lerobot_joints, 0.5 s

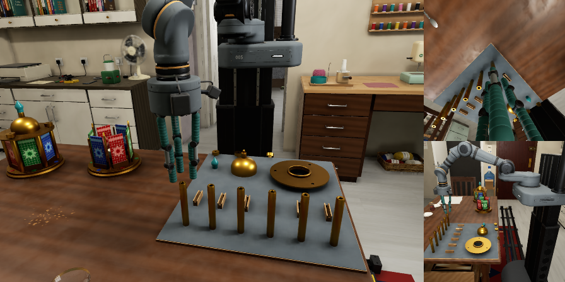R joints 15 -1 60 77 -13 50 -18, 650 -146 147, 0 0 -100, -16 -99 0, 34. Torso joints 861. Base. Camera 1176 -21 430, -92 -10 -37, -9 100 -4
{"j1.pos": 15.0, "j2.pos": -1.5, "j3.pos": 60.3, "j4.pos": 77.0, "j5.pos": -12.8, "j6.pos": 49.8, "j7.pos": -17.8, "grip.pos": 26, "t1.pos": 861.0, "forward.pos": 0.0, "left.pos": 0.0, "turn_left.pos": 0.0}

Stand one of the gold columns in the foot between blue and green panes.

{"j1.pos": 14.9, "j2.pos": -1.2, "j3.pos": 65.6, "j4.pos": 75.0, "j5.pos": -11.7, "j6.pos": 45.8, "j7.pos": -16.8, "grip.pos": 0, "t1.pos": 861.0, "forward.pos": -0.1, "left.pos": -0.2, "turn_left.pos": 0.0}
